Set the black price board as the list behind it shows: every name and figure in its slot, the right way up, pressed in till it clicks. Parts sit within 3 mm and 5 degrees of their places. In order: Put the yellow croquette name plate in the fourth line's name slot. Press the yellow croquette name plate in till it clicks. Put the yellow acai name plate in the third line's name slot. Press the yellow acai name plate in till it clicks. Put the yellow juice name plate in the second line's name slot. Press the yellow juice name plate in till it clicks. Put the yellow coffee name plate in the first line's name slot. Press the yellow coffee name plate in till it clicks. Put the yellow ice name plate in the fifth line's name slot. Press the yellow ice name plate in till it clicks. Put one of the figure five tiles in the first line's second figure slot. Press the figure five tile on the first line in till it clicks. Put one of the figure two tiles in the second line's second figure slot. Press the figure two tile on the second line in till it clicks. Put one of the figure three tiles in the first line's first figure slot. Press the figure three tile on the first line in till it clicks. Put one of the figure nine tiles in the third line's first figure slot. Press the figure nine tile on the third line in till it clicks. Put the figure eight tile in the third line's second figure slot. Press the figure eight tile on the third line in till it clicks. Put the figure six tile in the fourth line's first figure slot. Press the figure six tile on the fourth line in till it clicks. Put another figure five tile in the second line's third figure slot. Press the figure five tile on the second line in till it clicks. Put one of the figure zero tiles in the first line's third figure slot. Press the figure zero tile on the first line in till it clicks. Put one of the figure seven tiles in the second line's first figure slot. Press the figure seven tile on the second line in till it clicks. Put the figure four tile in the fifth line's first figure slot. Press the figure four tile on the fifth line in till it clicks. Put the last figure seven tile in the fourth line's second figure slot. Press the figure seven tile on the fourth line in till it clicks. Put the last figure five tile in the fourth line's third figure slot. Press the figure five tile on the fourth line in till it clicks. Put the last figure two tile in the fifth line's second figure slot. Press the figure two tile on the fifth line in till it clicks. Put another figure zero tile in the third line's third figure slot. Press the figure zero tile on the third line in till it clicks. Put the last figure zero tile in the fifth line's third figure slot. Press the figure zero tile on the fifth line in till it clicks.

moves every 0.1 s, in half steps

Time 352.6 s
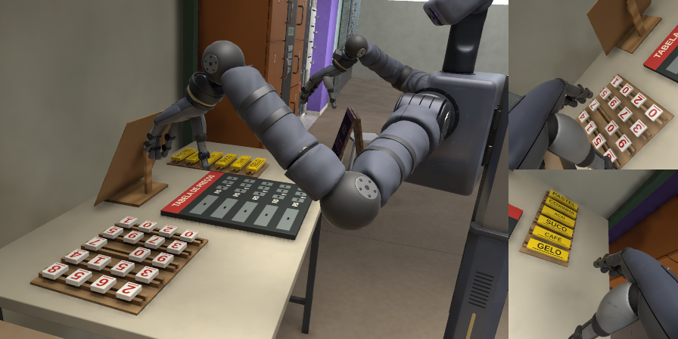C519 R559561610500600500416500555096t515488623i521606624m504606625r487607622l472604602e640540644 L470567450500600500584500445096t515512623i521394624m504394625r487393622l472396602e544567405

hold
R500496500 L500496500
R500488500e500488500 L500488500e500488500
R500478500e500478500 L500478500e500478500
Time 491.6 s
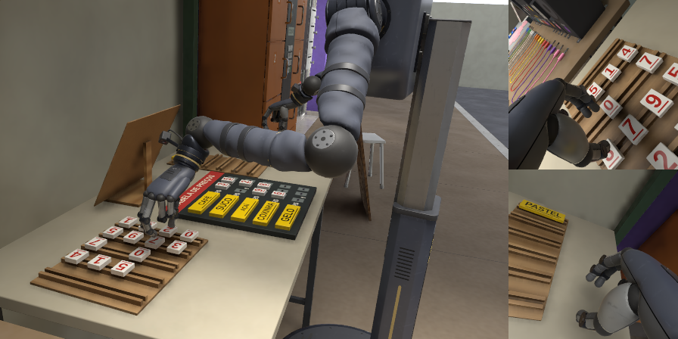C519 R523595648480597486415490552042t515518625i524575626m506576625r490540566l478539559e624519665 L456608453500600496556503583042t515482624i523424625m506425625r490460566l478461560e539554432

L437506409504464500500e459500511
L441512412504468500500e457500515
L459526437504476502500e467504517
L477536466502486502500
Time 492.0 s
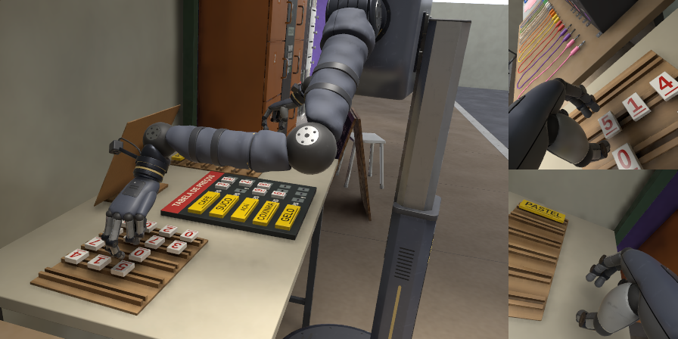C519 R523595648480597486415490552042t515518625i524575626m506576625r490540566l478539559e624519665 L444611435500600500535500594042t515482624i523424625m506425625r490460566l478461560e530555435

L493528487
hold
hold
L500500502
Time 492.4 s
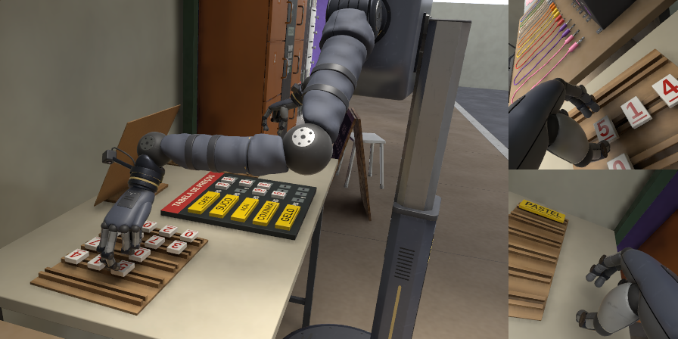C519 R523595648480597486415490552042t515518625i524575626m506576625r490540566l478539559e624519665 L443614433500600500533500594042t515482624i523424625m506425625r490460566l478461560e529555436

L500504500
L500516498500498500500
L500530498
L500530500
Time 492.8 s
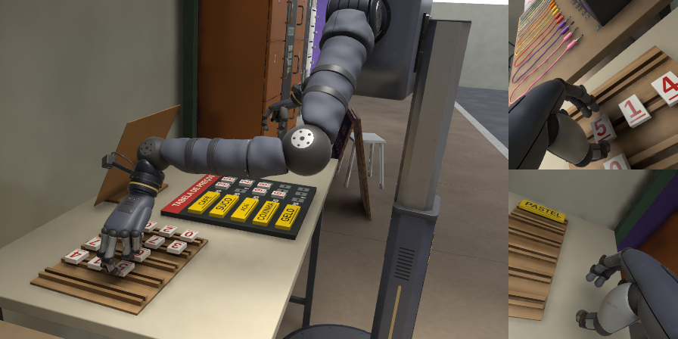C519 R523595648480597486415490552042t515518625i524575626m506576625r490540566l478539559e624519665 L443618433500600500532500595042t515482624i523424625m506425625r490460566l478461560e529556438

L500520500
L500510500
hold
hold
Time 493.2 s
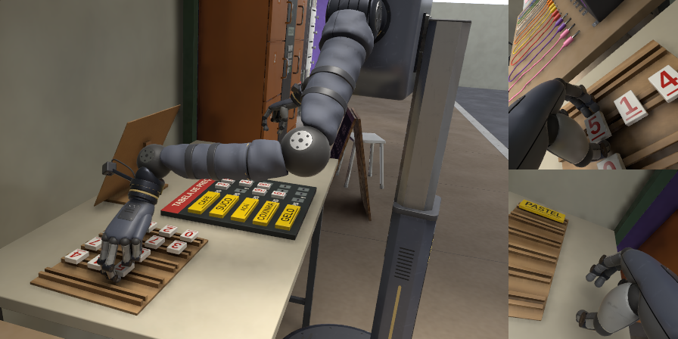C519 R523595648480597486415490552042t515518625i524575626m506576625r490540566l478539559e624519665 L442621433500600500532500595042t515482624i523424625m506425625r490460566l478461560e529557439

hold
Lt500495500i501504501m500505500
hold
Lt500495500i500504500m500505500
Lt500501500i500506500m500501500
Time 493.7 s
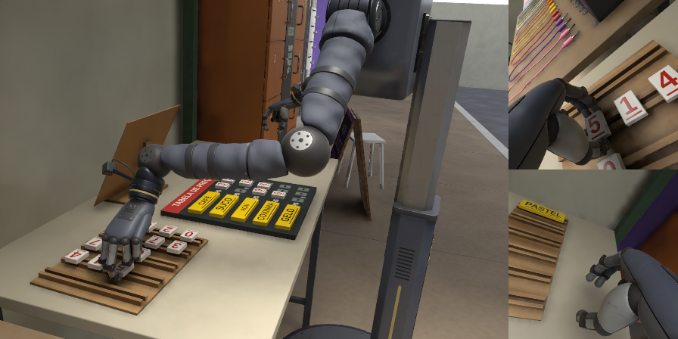C519 R523595648480597486415490552042t515518625i524575626m506576625r490540566l478539559e624519665 L443621433500600500532500595036t515479625i524428626m506428626r490460566l478461560e529557439

Li500506500
Lt500495499i500502499m500502499r500500499l501500499
Lt501488498i499502499m500504499r500500497l501500498
Lt501484497i499503499m500506498l501500497
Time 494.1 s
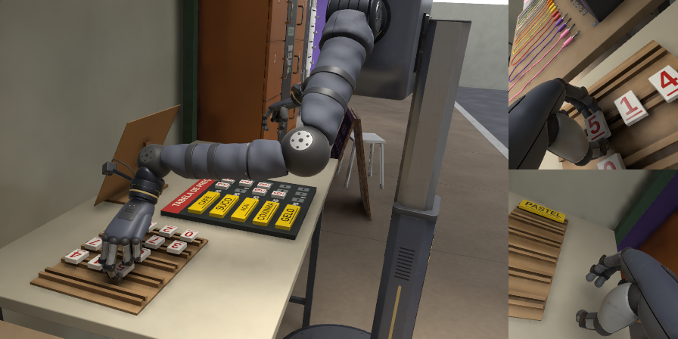C519 R523595648480597486415490552042t515518625i524575626m506576625r490540566l478539559e624519665 L443621433500600500532500595034t515478624i524429625m506429625r490460565l479461558e529557439

L500486500t501487498i499505499r500500497
L500458500i499506499r500500497l501500497
L507442515500504500500r500500497
L519442545500512500500r500500497l500500498
